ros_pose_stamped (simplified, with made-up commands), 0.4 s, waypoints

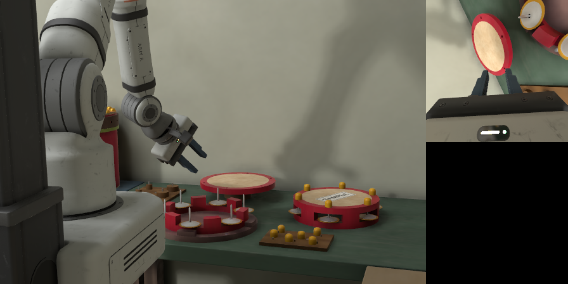R 650 -29 114, 68 -35 -65, -52 40 -76, 33. Base. Camera -736 -436 397, 95 25 -16, 25 -97 -2
pose: {position: {x: 0.6496, y: -0.0291, z: 0.1143}, orientation: {x: -0.427, y: 0.801, z: -0.345, w: 0.239}}
gripper: {position: 0.0331}
base: {forward: 0.0000, left: 0.0000, turn_left: 0.000}

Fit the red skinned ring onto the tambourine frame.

pose: {position: {x: 0.6676, y: -0.0085, z: 0.0915}, orientation: {x: -0.298, y: 0.806, z: -0.477, w: 0.185}}
